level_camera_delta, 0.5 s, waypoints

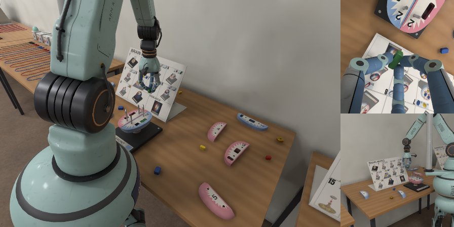R -76 406 764, 0 100 0, -78 0 63, 11, tips 0 -16 147, 8 8 144, -9 8 144. Base. Camera 598, 2 58 81, 100 -4 0

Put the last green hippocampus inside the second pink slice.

R500500500500500500489t500509496i498495498m503495498 B476489500
